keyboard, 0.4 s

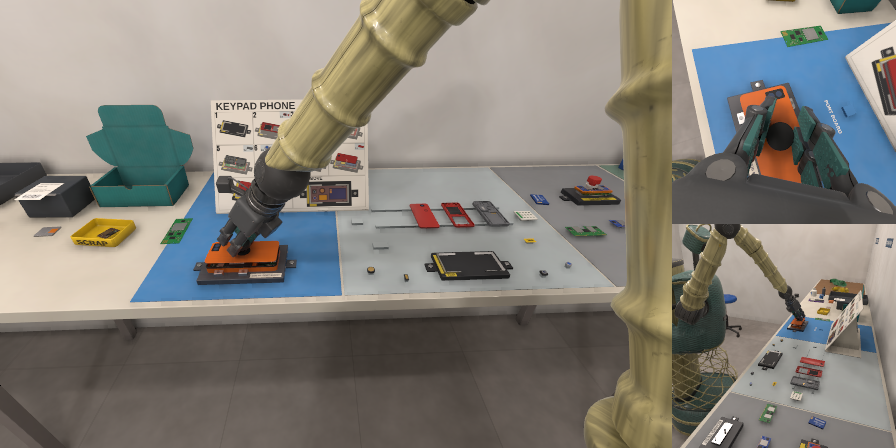R -206 397 540, -53 79 32, 52 0 86, 32. Base. Camera 470, 0 56 83, 100 0 0

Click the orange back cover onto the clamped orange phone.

> a1 f4 q1 x6
